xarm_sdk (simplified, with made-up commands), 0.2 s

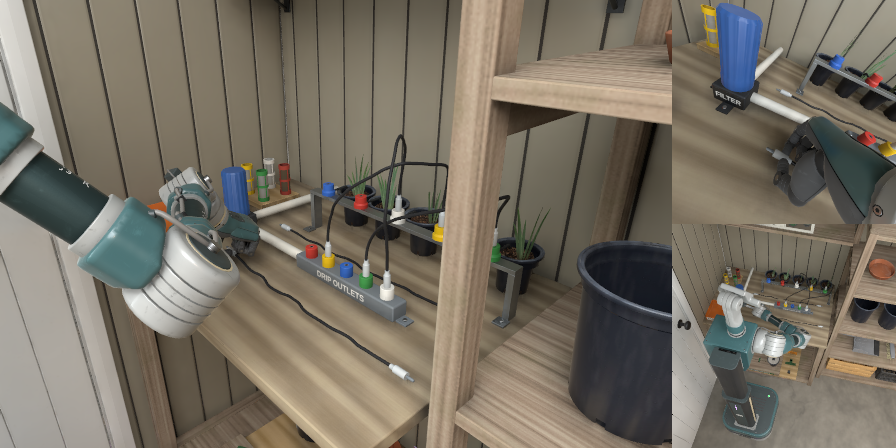R 507 87 5, -1 27 -96, 100 0 -1, 0, tips 18 37 106, 19 56 108, 7 45 63, -10 42 57, -22 42 52. Base. Camera 113 -748 480, 57 71 -41, 78 -63 -2
arm.set_servo_cartesian([506.5, 86.7, 4.7, -179.6, -15.7, 90.0])
arm.set_gripper_position(0)
arm.move_thumb(18.3, 36.8, 105.5)
arm.move_index(18.6, 56.1, 108.1)
arm.move_middle(6.6, 45.1, 63.4)
arm.move_ring(-10.3, 42.1, 56.6)
arm.move_little(-21.8, 41.7, 51.6)
base.move(0.0, 0.0, 0.0)

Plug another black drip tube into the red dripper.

arm.set_servo_cartesian([505.1, 86.1, 36.7, -179.8, -15.1, 90.1])
arm.set_gripper_position(2)
arm.move_thumb(22.7, 65.0, 82.4)
arm.move_index(26.3, 27.2, 81.6)
arm.move_middle(6.6, 45.0, 63.8)
arm.move_ring(-10.4, 42.7, 56.1)
arm.move_little(-21.8, 41.7, 50.6)
base.move(0.0, 0.1, 0.0)
